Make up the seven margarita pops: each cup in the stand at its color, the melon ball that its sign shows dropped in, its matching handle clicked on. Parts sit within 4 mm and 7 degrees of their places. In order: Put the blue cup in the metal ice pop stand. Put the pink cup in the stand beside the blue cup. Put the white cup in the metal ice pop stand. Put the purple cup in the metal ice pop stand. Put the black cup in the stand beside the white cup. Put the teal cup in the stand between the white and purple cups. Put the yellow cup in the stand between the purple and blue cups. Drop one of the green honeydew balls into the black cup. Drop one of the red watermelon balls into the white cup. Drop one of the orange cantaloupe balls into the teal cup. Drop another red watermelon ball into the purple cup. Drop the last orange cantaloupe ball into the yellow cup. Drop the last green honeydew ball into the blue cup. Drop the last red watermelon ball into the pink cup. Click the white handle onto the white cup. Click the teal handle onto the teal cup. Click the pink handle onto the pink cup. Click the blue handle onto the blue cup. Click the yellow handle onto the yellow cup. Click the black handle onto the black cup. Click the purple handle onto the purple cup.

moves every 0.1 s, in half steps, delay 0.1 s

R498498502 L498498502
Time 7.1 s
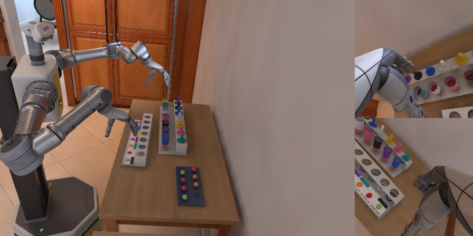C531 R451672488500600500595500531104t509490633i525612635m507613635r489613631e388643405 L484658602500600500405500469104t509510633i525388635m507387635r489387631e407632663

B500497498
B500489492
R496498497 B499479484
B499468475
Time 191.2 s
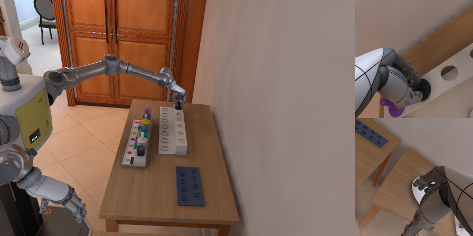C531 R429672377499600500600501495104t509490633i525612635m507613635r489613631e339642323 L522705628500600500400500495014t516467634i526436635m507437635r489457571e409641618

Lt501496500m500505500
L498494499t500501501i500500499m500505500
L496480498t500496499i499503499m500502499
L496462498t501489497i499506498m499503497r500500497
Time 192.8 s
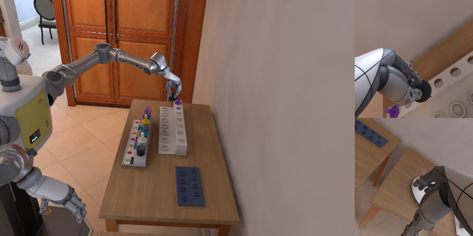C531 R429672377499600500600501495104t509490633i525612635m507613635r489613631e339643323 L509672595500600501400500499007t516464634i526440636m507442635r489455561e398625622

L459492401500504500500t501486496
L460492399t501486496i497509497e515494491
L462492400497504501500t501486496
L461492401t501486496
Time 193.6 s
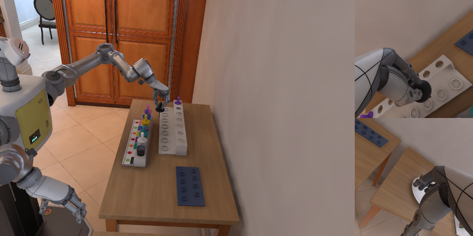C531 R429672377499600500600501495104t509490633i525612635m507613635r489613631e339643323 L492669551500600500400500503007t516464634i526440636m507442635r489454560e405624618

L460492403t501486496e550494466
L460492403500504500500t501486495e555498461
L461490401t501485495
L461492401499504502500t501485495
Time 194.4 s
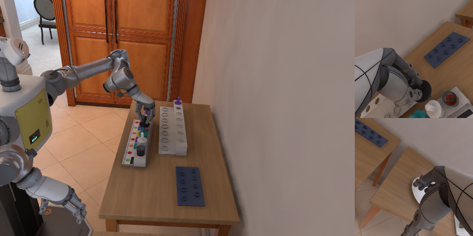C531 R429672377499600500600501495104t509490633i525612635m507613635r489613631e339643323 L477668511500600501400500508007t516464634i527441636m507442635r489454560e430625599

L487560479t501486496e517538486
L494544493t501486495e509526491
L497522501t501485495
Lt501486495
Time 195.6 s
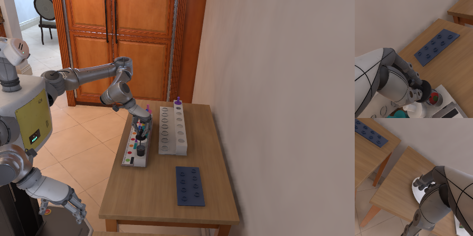C531 R429672377499600500600501495104t509490633i525612635m507613635r489613631e339643323 L473681503500600500400500509007t516464634i527441636m507442635r489454560e434633595

Lt501486496
Lt501486496
L499506502499500497500t501485496
L498516504498500495500t501485496
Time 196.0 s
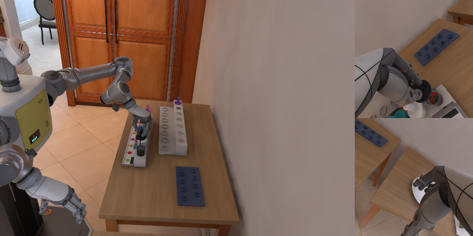C531 R429672377499600500600501495104t509490633i525612635m507613635r489613631e339643323 L473681503500600500400500509007t516464634i526441636m506442636r489454560e434633595

L496530505498500495500t501485495
L497542503497500497500t501486495
L497548501t501486495
L499546502t501486496
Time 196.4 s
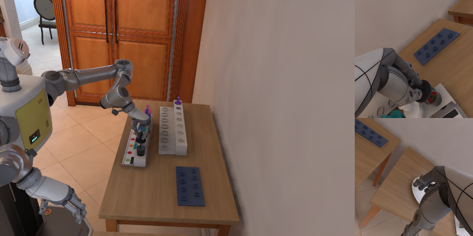C531 R429672377499600500600501495104t509490633i525612635m507613635r489613631e339643323 L473687503503600498400503509006t516464634i526440636m506442636r489454560e434639596

L498536504t501486496
L497528503t501486496
L497520503t501486496
Lt501486496
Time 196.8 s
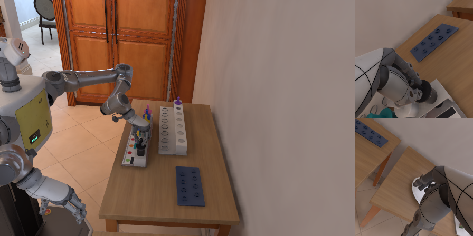C531 R429672377499600500600501495104t509490633i525612635m507613635r489613631e339643323 L473696503503600498400503509007t516464634i526441636m506442636r489454560e434645596

L499502502t501486496
Lt501485495
Lt501486495
Lt501486495
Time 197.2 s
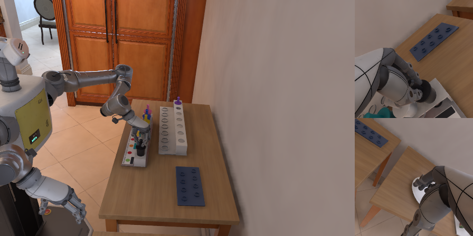C531 R428672377499600500600501495104t509490633i525612635m507613635r489613631e339643323 L473697503503600498400503509007t516464634i526441636m506443635r489454560e434646596

Lt500486496
L497506501t500486496
L497514501t500486496e501506498
L498522504t500486496m500502499e502506496
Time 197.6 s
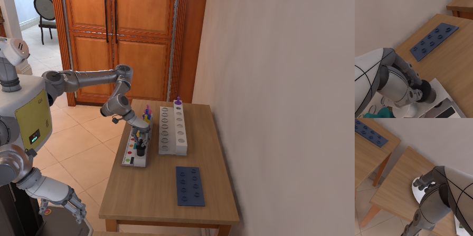C531 R428672377499600500600501495104t509490633i525612635m507613635r489613631e339643323 L473697503503600498400503509007t516465634i526441635m506443635r489454560e434646596

L498530504t500486496e502514496
L499534502t500486496
L498536504t501486496i498507497m500505497
L498538504t501486496
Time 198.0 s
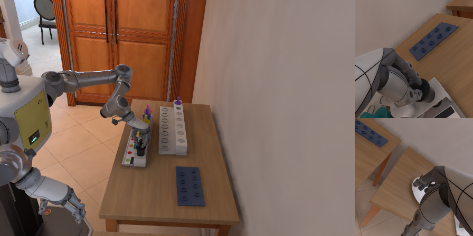C531 R428672377500600500600500495104t509490633i525612635m507613635r489613631e340643323 L473699503504600498400504509006t516464634i526441635m506443635r489454560e434647596

L500538504t501486496
L502530505t501487496
L500516504t501487496
L500502504t501487497
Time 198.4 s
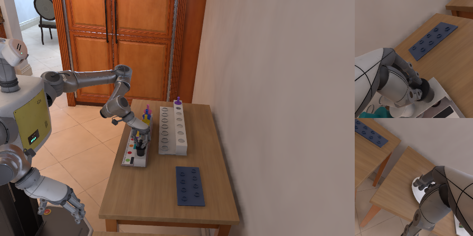C531 R428672377500600500600500495104t509490633i525612635m507613635r489613631e340643323 L473699503503600498400504509006t516463633i526440635m507442635r489454560e434647596

L498488504t501487497
L497482503t501486497
Lt501486496
L496492500501500498500t501486496
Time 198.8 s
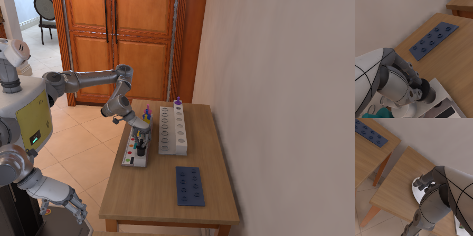C531 R429673377499600500600501495104t509490633i525612635m507613635r489613631e340643323 L474698503503600498400503509006t516463634i526440635m507442635r489454560e434646596

Lt501487496
Lt501487496
L498500504t501487496
Lt501486496
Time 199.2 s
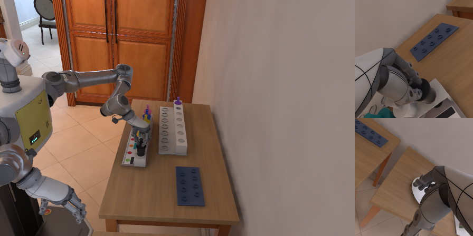C531 R429672377499600500600501495104t509490633i525612635m507613635r489613631e340643323 L473697503503600499400503509006t516463634i527440635m507442635r489454560e434645595

Lt501486495
Lt501486495
L499498502499500502500t501487496
L499498502495500506500t501487496
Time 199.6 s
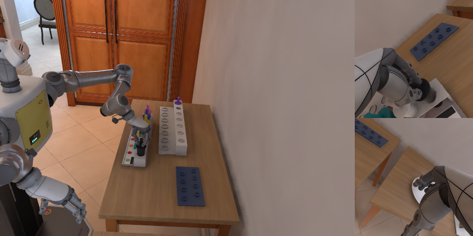C531 R429672377499600500600501495104t509490633i525612635m507613635r489613631e340643323 L473697503503600499400503509006t516463634i527440636m507442635r489454560e434645596

L499498502495500506500t501487496
L501500503t501487496
L499506502t501487496
L497510501t501487496
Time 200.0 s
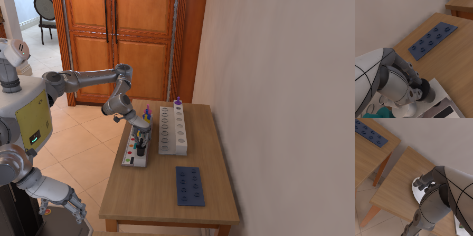C531 R429672377499600500600501495104t509490633i525612635m507613635r489613631e340643323 L474697503500600496400500509006t516463634i527440636m507442635r489454560e433645596

L497510501t501487496
Lt501487496
Lt501486496
Lt501486496
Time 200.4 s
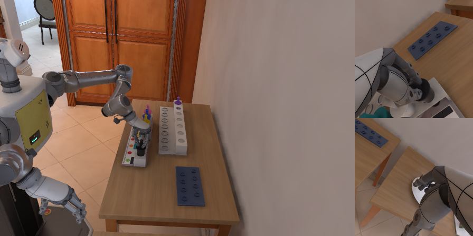C531 R429672377499600500600501495104t509490633i525612635m507613635r489613631e340643323 L474699503500600496400500509006t516463634i527440635m507442635r489454560e433647596

L499502502499500502500t501486495
Lt501486495
Lt501486495
Lt501486496
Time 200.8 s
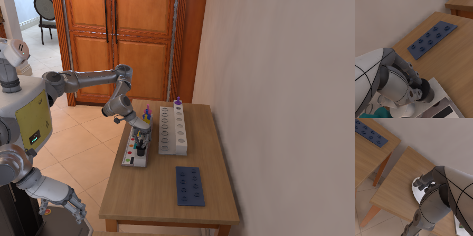C531 R428672377499600500600501495104t509490633i525612635m507613635r489613631e340643323 L474699503499600496400500509006t516463634i526440635m507442635r489454560e433646596

L497502503t501493498i499504499m500503499
Lt500500501i500500501m500500501
Lt500501500i500499500m500499500
hold
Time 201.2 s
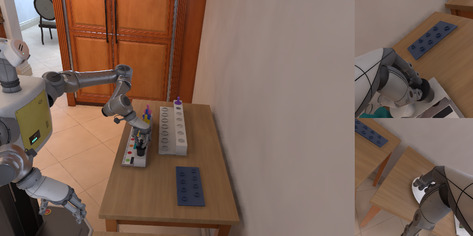C531 R429672377499600500600501495104t509490633i525612635m507613635r489613631e340643323 L474699503499600496400500509007t516464634i527440636m507442635r489454560e433646596

Lt500500499i500499499m500498499
Lt500501499m500498500
Lt499504500i500494500m500493501r500500501
Lt499509500i500488500m500487501r500502505
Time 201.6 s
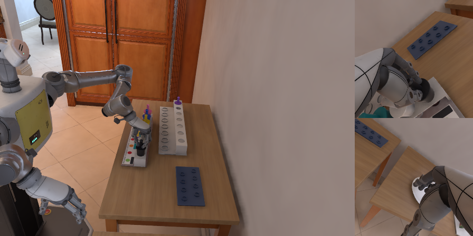C531 R429672377499600500600501495104t509490633i525612635m507613635r489613631e340643323 L474699503499600496400499509011t516466634i527438635m507440634r489454560e433647596

Lt498512500i500483499m500485500r500501506
Lt498514500i499482499m500483500r500501506
Lt499508500i499492500m500486500r500501506
Lt500501500i499500501m500490500
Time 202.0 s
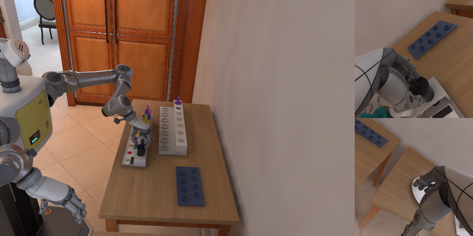C531 R429672377499600500600501495104t509490633i525612635m507613635r489613631e340643323 L473699503499600496400499509040t514478634i527421635m507424635r489455566e433647596

Lt500497501m500501501r500501503
Lt501496500i500503500m500505500
hold
Lt500499500
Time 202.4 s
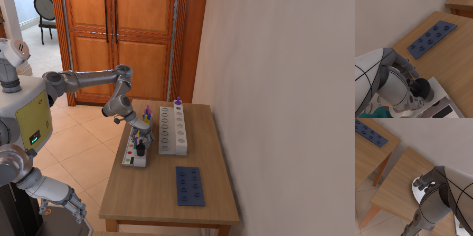C531 R429672377499600500600501495104t509490633i525612635m507613635r489613631e340643323 L473699503499600496400499509043t514478634i526421635m507419635r489457571e433647596

Lm500501500
hold
L499490502
L499472502
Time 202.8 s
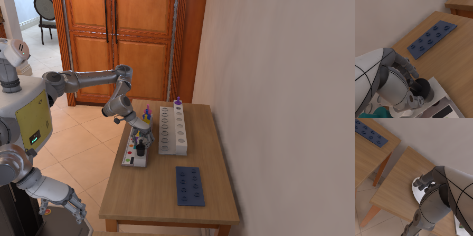C531 R429672377499600500600501495104t509490633i525612635m507613635r489613631e340643323 L473699503499600496400499509040t514478634i526421635m507421635r489457571e433647596

L498446504
L498420505
L503406519e486434516
L511408540e471430526
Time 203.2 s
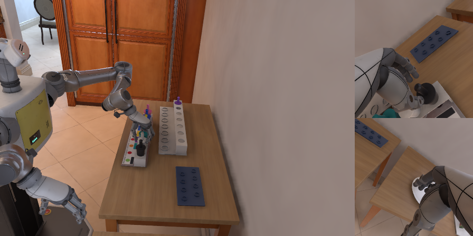C531 R429672377499600500600501495104t509490633i525612635m507613635r489613631e340643323 L474691503499600496400499509040t514478634i526421635m507421635r489457571e433640597

L518430563500498500500
L525458586500496500500
L531486602500494500500
L531504606501494498500
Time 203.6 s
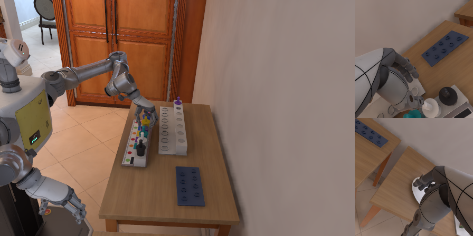C531 R428672377499600500600501495104t509490633i525612635m507613635r489613631e340643323 L477674513499600496400500508040t514477634i526421635m507421635r489457571e424629606

L532512604503494499500
L531514602502494501500
L530514603500494500500e446494533
L532514604501494498500e447490531
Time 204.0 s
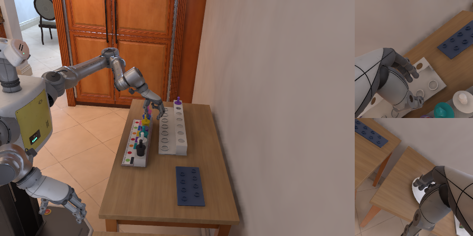C531 R429672377500600500600501495104t509490633i525612635m507613635r489613631e340643323 L485676538499600497400499503040t514477634i526421635m507421635r489457571e410628616

L532514604
L530514603503496499500
L530514603503494499500
L532514604501494498500
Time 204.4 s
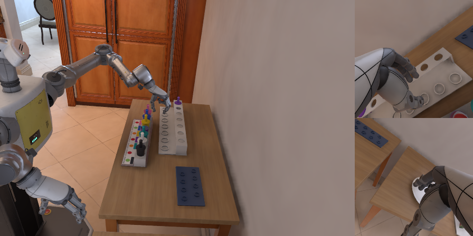C531 R428672377500600500600501495104t509490633i525612635m507613635r489613631e340643323 L492679561499600497400499500040t514477634i526421635m507421635r489457571e400627622

L532514604501494498500
L531514602503494499500
L531514602503494499500
L531512602
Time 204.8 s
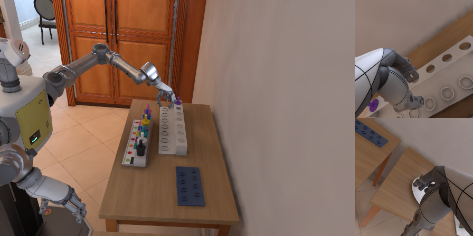C531 R429672377500600500600500495104t509490633i525612635m507613635r489613631e340643323 L500683583499600498400499496040t514477634i526421635m507421635r489457571e395627624

L531514602501494498500e505502498
L531514602503494499500
L531512602503494499500
L531512602503494499500
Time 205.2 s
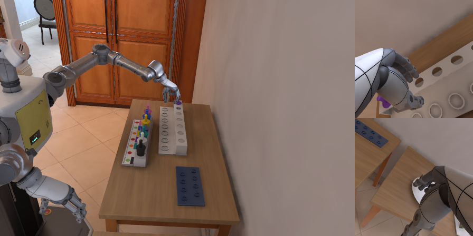C531 R429672377500600500600500495104t509490633i525612635m507613635r489613631e340643323 L507686605500600498400499492040t514477634i526421635m507421635r489457571e395628624

L532514600
L532514600503496499500
L530514599503494499500
L530512595503494499500
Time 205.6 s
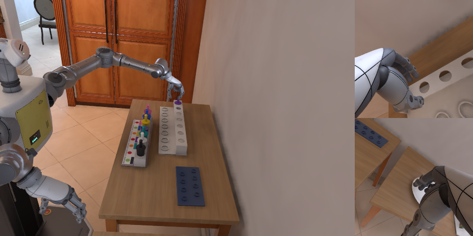C531 R429672377500600500600500495104t509490633i525612635m507613635r489613631e340643323 L514689628500600499401499489040t514477634i526421635m507421635r489457571e401632622

L525510577503496499500
L517506554503496499500
L510502531
hold
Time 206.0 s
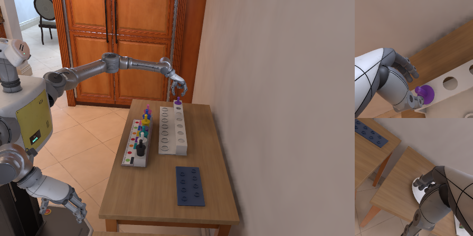C531 R429672377500600500600500495104t509490633i525612635m507613635r489613631e340644323 L519692644500600499401500486040t514477634i526421635m507421635r489457571e410637617

hold
L499498497
hold
hold
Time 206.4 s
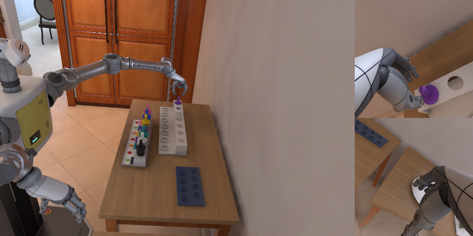C531 R429672377499600500600501495104t509490633i525612635m507613635r489613631e340644323 L520692647500600500401500485040t514477634i526421635m507421635r489457571e412638616

L499512497t501497500i500503500m500503500
L497528497t501495500i500504500m500504500e508508497
L497538497i500504500m500504500
L499538497t501496500i500504500m500504500
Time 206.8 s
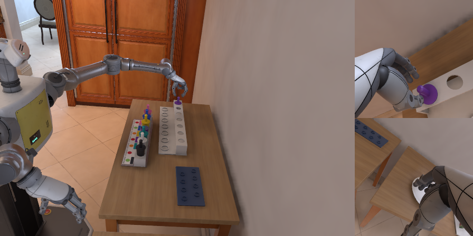C531 R429672377499600500600501495104t509490633i525612635m507613635r489613631e340643323 L521696647500600500401500485035t514475634i526424635m507424635r489457571e412639616

L499538497t501496500i500504500m500504500
L498530499t501496500i500504500m500504500
L496516498t501496500i500504500m500504500
L496502498t501496500i500504500m500504500
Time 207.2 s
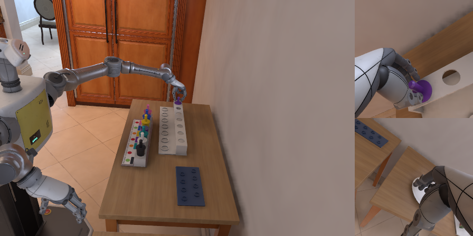C531 R429672377499600500600501495104t509490633i525612635m507613635r489613631e340643323 L521704646500600500401500485025t515470634i526429635m506429635r489457571e413643616

Lt501496500i500504500m500504500
Lt501496500i500504500m500504500
Lt501496500i500504500m500504500
Lt501496500i500504500m500504500
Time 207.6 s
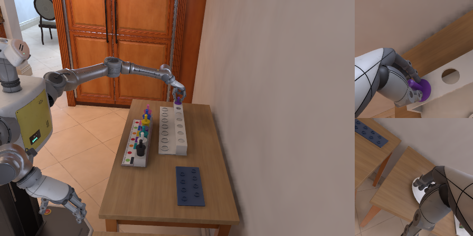C531 R429672377499600500600501495104t509490633i525612635m507613635r489613631e340643323 L521704646500600500401500485015t516465634i526434635m506434635r489457571e413643616

Lt501496500i500505500m500504500
L498494499t500501500i499500500m500504500
L498480499t500499500i499501500m501500500
L496460498t501493498i499503499m500502499r500500499
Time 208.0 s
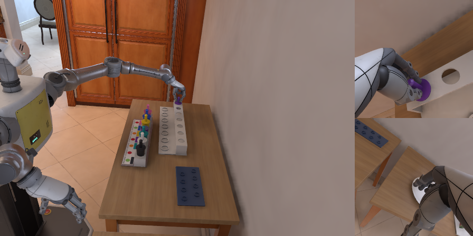C531 R429672377499600500600501495104t509490633i525612635m507613635r489613631e340643323 L521704646500600500401500485010t516464635i526437636m507438636r489457571e413643616

L496434498t501487496i499506498m500503498r500500497
L494412495t501489497
L490400483t501490497i499506498m500505498r500500497
L483402470t501490497r500500497e479448508
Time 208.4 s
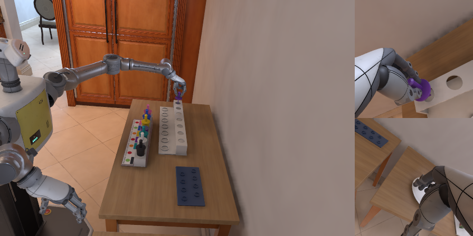C531 R429672377499600500600501495104t509490633i525612635m507613635r489613631e340643323 L521692646500600500401500485008t517462634i525437636m507438635r489457568e411638616

L474412451500502500500t501489497i499507498r500500497e465450515
L464428433500504500500t501487496m499506497r500500497
L457452419497508501500t501486495i499508497r500499497
L455468410497510501500t501486495r500499497
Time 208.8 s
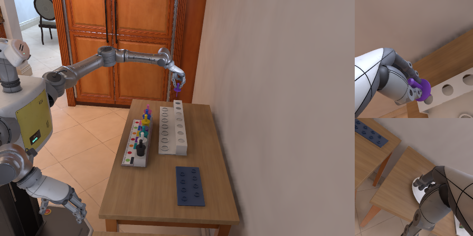C531 R429672377499600500600501495104t509490633i525612635m507613635r489613631e340643323 L516673636500600501401500486008t517462634i526437636m507438635r489457565e403627620

L452484406499508502500t501486496i498508497
L451492404499508502500t501487496r500499498
L451494404497508501500t501487496
L451494404497506501500t501487496r500499499
